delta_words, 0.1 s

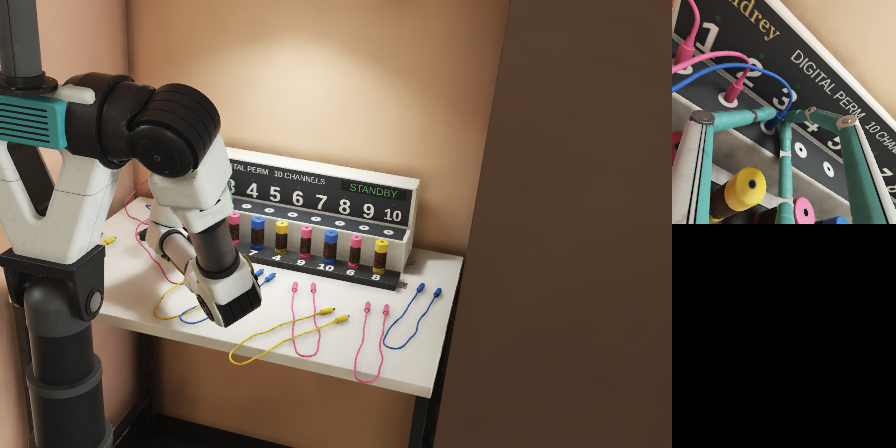R -224 748 1722, 29 27 92, 95 -18 -25, 9, tips 0 -18 197, 6 3 198, -5 6 199. Base. Camera 864, 3 43 90, 100 -8 0

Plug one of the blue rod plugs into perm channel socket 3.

R right 2 down 1 tipaway 0 open 2t500501499i501501500m499501499 B500500500
